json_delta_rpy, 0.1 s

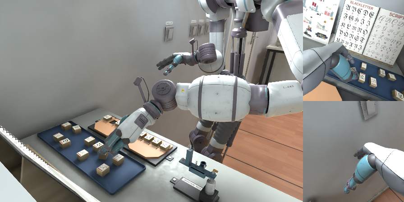R 335 -85 145, 82 -3 -58, -4 -100 0, 119, tips 21 -14 152, 30 130 154, 6 130 155. L 670 434 52, 66 -26 -71, -37 -93 0, 21, tips 21 -29 153, 23 -87 155, 9 -54 93. Base. Camera 684 1030 474, -23 -88 -41, -97 23 4

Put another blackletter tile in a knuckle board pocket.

{"left": {"grip": 0.17}}
